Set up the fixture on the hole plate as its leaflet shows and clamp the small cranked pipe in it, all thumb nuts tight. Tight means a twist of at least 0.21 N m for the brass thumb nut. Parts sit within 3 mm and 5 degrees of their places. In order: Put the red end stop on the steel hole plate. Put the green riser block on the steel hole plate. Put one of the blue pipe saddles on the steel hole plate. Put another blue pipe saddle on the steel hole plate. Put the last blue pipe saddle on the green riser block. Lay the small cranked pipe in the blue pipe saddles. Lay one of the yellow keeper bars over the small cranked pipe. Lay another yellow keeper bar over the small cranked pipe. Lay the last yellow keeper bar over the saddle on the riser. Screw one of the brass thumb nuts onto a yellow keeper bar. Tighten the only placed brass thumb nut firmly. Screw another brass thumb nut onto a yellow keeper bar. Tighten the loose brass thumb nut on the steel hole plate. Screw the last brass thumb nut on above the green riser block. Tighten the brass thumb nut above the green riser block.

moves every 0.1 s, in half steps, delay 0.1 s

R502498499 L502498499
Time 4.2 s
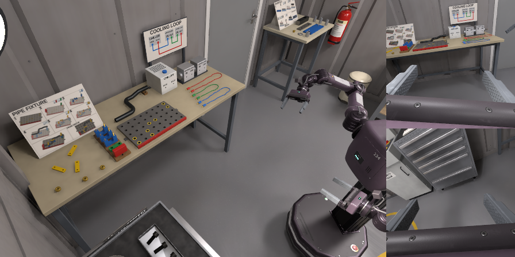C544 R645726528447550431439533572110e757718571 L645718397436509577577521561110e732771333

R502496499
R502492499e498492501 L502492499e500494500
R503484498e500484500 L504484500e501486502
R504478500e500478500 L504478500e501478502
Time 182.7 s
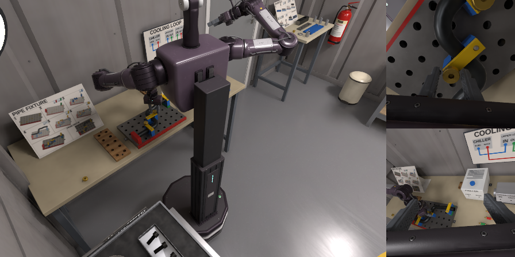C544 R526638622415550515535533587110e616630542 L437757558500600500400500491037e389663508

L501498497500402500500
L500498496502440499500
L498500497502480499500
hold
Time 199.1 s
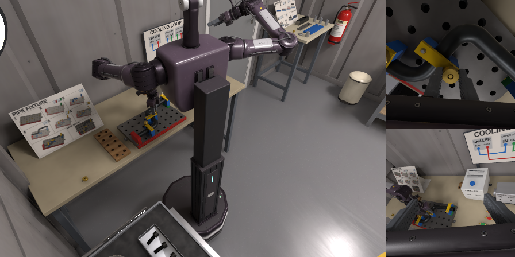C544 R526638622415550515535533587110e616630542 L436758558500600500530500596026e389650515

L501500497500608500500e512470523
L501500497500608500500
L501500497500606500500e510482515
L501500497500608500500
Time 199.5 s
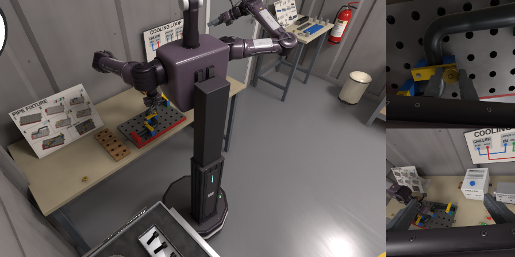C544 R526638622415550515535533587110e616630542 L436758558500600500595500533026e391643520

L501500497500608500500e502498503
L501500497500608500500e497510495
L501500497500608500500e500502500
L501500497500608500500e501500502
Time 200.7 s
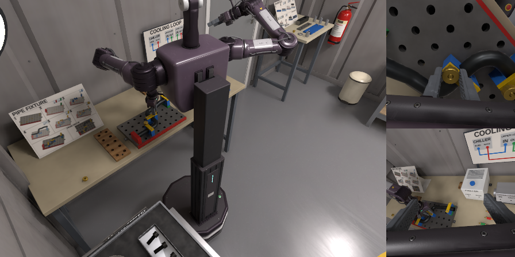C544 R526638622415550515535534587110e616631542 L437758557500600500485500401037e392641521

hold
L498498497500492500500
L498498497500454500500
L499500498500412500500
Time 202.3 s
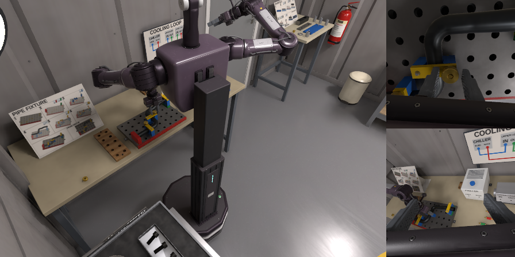C544 R526638622415550515535534587110e616630542 L437758558500600500568500573037e388662508

L499500498501392502500e504516495
L501498497500392500500e502500503
L501498497500394500500e502500503
L501500497500394500500e500498504
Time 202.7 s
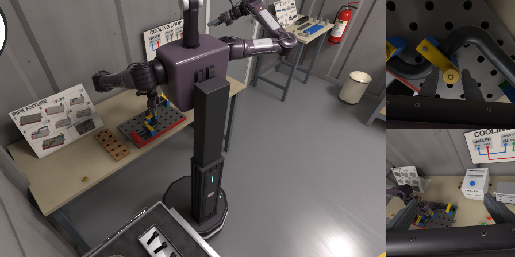C544 R526638622415550515535533587110e616630542 L436758558500600500491500600037e389664507

L501500497500392500500
L499498498500392500500e501500502
L500498496500392500500e501498502
L501498497500392500500e500494504
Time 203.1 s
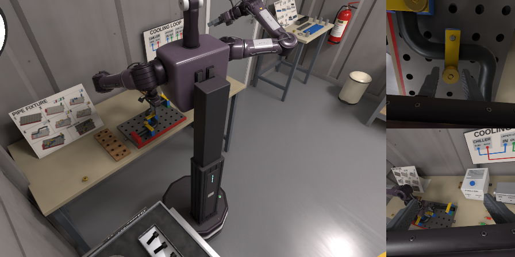C544 R526638622415550515535534587110e616630542 L436758558500600500420500561037e389665507

L500500496500392500500e501500502
L499498498500392500500e500498504
L499500498500392500500e501502502
L499498498500402500500
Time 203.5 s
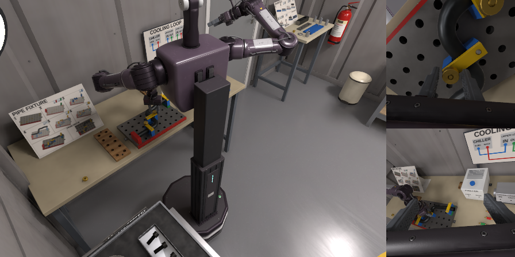C544 R526638622415550515535533587110e616631542 L436758558500600500402500481037e389664507

L500498496500440500500
L500500496502480499500
hold
L501500497500500500463
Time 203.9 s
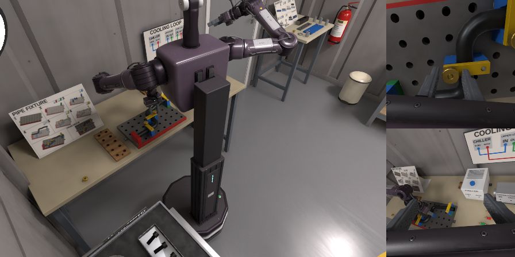C544 R526638622415550515535533587110e616630542 L436758557500600500416500446037e389666505

hold
hold
hold
hold
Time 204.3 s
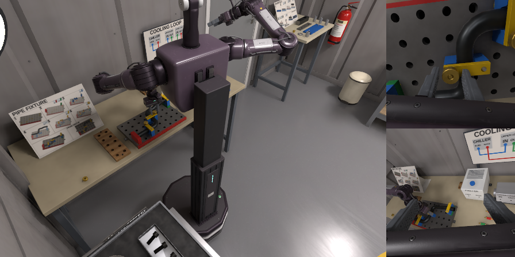C544 R526638622415550515535534587110e616630542 L437758557500600500416500446034e389666506

hold
hold
hold
L501498497500544500500
L501498497500588500500e497478514
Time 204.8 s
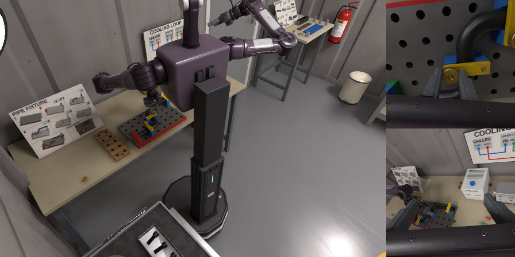C544 R526638622415550515535534587110e616630542 L436758557500600500416500446027e389666506

L501498497500602500500
L501498497500604500500
L501498497500604500500e499474517
L501498497500602500500
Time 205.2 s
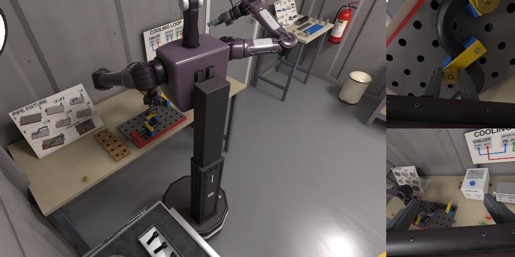C544 R526638622415550515535533587110e616630542 L436758557500600500404500527027e388660509

L501498497500602500500
L501498497500602500500e500470519
L501498497500604500500
L501498497500604500500
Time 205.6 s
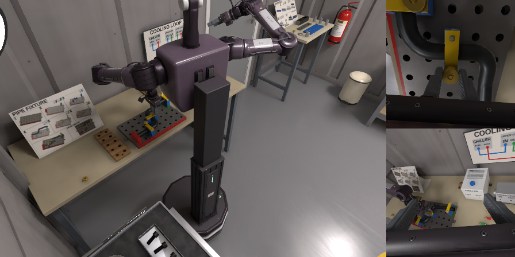C544 R526638622415550515535533587110e616630542 L436758557500600500443500582027e388656512

L501498497500602500500
L501498497500602500500e507468522
L501498497500604500500
L501498497500604500500
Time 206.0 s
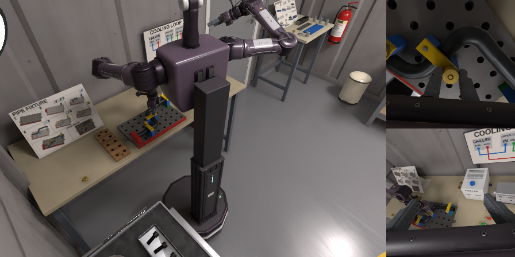C544 R526638622415550515535533587110e616631542 L436758558500600500529500596027e390648517

L501498497500602500500
L501498497500602500500
L501498497500602500500e509484513
L501498497500602500500e505490508
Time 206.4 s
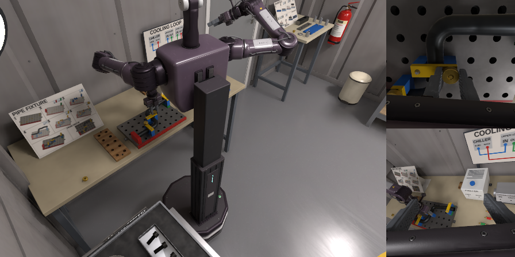C544 R526638622415550515535534587110e616631542 L436758558500600500589500546027e391643520

L501498497500604500500e502496503
L501498497500604500500e500502500
L501498497500602500500e501500502
L500498496500602500500e501498502
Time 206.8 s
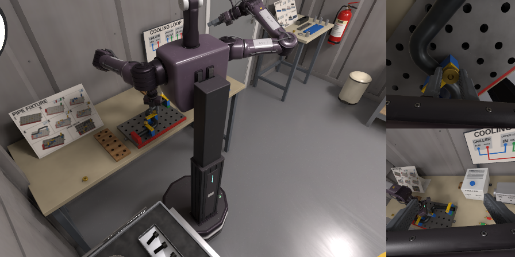C544 R526638622415550515535533587110e616631542 L436758558500600500595500469027e392642521

L500498496500604500500e501498502
L501498497500604500500e500502500
L500500496502604499500e499502498
L500500496502596499500e501496502
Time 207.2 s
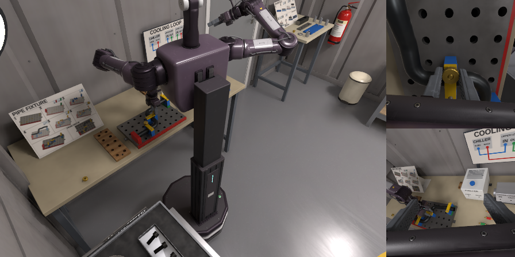C544 R526638622415550515535534587110e616631542 L437758558500600500544500410027e391642520

L498500497500560500500
hold
hold
L501500497500502500500
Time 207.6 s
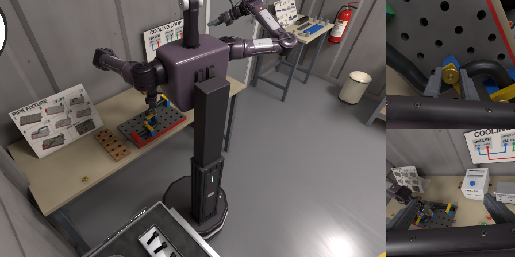C544 R526638622415550515535533587110e616631542 L436758558500600500510500401027e392641521

L501500497500502500517
hold
hold
hold
hold
